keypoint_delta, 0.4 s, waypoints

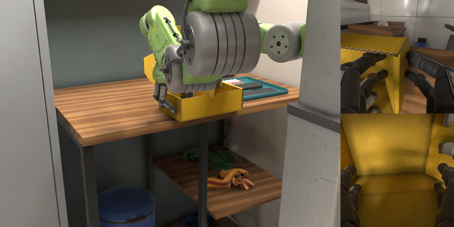R 81 309 1218, -9 100 3, -87 -7 -48, 126, tips 19 -74 146, 18 74 146, -18 74 147, -18 -74 147. L 16 341 1108, 21 96 19, -86 27 -44, 30, tips 19 21 147, 18 -25 147, -18 -24 147, -18 22 146. Base. Camera 1183, 0 32 95, 100 1 0

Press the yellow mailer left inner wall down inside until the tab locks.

R485546490500501501500501501t500501500i500501500m500500500r500500500 L497499494523491517472508491t500475489i500538482m500536483r500465483 B500500500
